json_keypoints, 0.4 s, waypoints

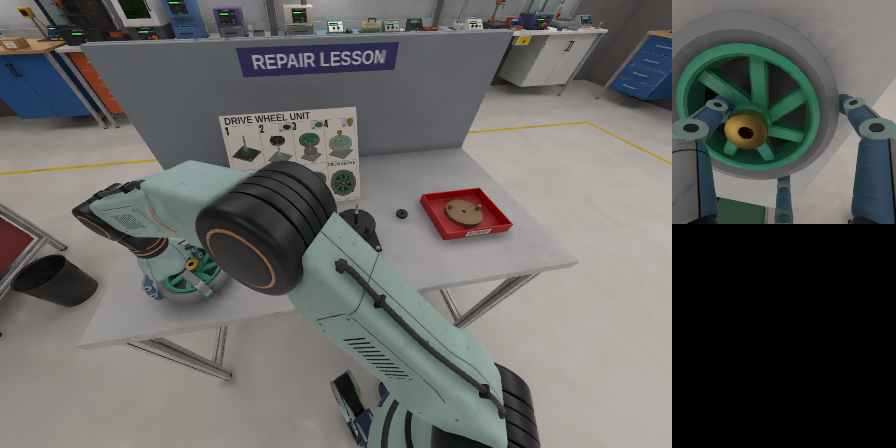R 455 385 33, 0 0 -100, -90 43 0, 122, tips 0 -70 149, 60 33 148, -60 34 147. Base. Camera 52 175 556, 59 -30 -75, -45 -89 0
{"arm": {"points": [454.9, 385.3, 153.4, 518.7, 354.4, 33.3, 390.7, 416.1, 33.5], "thumb": [0.0, -70.2, 148.6], "index": [59.6, 33.2, 147.9], "middle": [-59.7, 34.1, 147.2]}, "base": [0.0, 0.0, 0.000]}

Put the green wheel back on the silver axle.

{"arm": {"points": [435.5, 246.1, 237.1, 485.4, 206.7, 117.2, 385.1, 284.8, 117.1], "thumb": [0.0, -42.7, 150.2], "index": [21.3, 13.1, 146.5], "middle": [-20.7, 12.0, 145.4]}}
